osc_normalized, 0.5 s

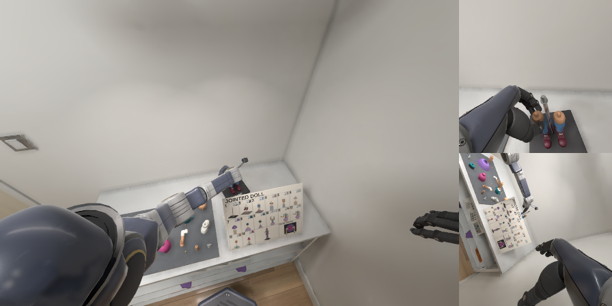R 358 -364 554, 30 -17 -94, 51 86 0, 96, tips 15 -12 123, 21 106 124, 4 106 125, -13 107 122, -28 104 102. L 672 236 165, 34 -17 -93, -43 -90 1, 19, tips 15 -29 124, 24 -63 125, 6 -64 125, -10 -43 56, -22 -41 51. Base. Camera 111 29 909, 69 27 -68, 36 -93 0

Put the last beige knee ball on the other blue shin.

[0.000, 0.000, 0.000, 0.000, 0.000, 0.000, -1.00, 0.000, 0.000, 0.000, 0.000, 0.000, 0.000, 0.000, 0.000, 0.000, 0.000, 0.000, 0.000, 0.000, 0.000, 0.000, 0.002, 0.001, -0.090, 0.000, 0.000, 0.000, 0.92, 0.000, 0.000, 0.000, 0.000, 0.000, 0.000, 0.000, 0.000, 0.000, 0.000, 0.000, 0.000, 0.000, 0.000, 0.000, 0.000, 0.000, 0.000]
